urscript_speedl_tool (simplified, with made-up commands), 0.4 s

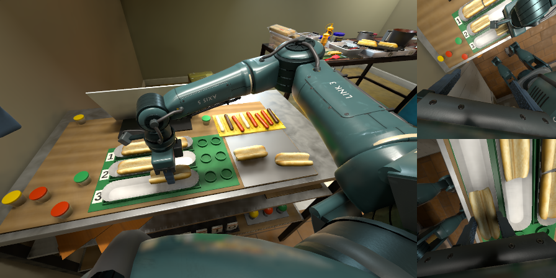R -110 396 270, 1 100 0, -19 0 98, 44. L -258 100 155, 1 100 0, 87 -1 -49, 110. Base. Head -24 44. Camera 474, 0 70 72, 100 0 0

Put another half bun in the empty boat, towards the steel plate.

right: speedl(in_tool([0.002, 0.002, 0.017, 0.00, 0.00, 0.00]), a=5)
right: rq_move(157)
left: speedl(in_tool([0.000, 0.000, 0.000, 0.00, 0.00, 0.00]), a=5)
left: rq_move(0)
set_base([0.000, 0.000, 0.000])
set_head([0.00, 0.00])
